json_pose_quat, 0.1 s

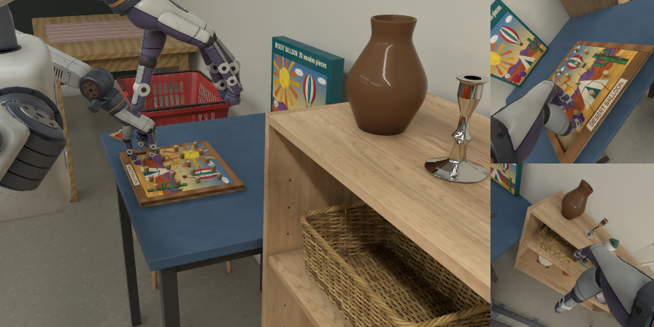R 278 -332 419, 0 0 -100, 100 0 0, 96, tips 15 -12 123, 21 106 124, 4 106 125, -13 107 122, -28 104 102. L 339 365 42, 0 0 -100, -92 39 0, 14, tips 15 -26 125, 15 -68 126, 7 -43 69, -10 -41 60, -22 -41 54. Camera 108 -967 624, 34 84 -42, 93 -37 0
{"right": {"position": [0.278, -0.332, 0.419], "rotation": [0.001, -0.707, -0.708, 0.000], "gripper": 0.096, "thumb": [0.015, -0.012, 0.123], "index": [0.021, 0.106, 0.124], "middle": [0.004, 0.106, 0.125], "ring": [-0.013, 0.107, 0.122], "little": [-0.028, 0.104, 0.102]}, "left": {"position": [0.339, 0.365, 0.042], "rotation": [0.000, -0.550, 0.835, 0.001], "gripper": 0.014, "thumb": [0.015, -0.026, 0.125], "index": [0.015, -0.068, 0.126], "middle": [0.007, -0.043, 0.069], "ring": [-0.010, -0.041, 0.060], "little": [-0.022, -0.041, 0.054]}}

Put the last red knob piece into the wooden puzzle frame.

{"left": {"position": [0.338, 0.382, 0.064], "rotation": [0.000, -0.571, 0.821, 0.001], "index": [0.015, -0.067, 0.126], "middle": [0.006, -0.044, 0.071], "ring": [-0.010, -0.042, 0.063], "little": [-0.021, -0.039, 0.058]}}
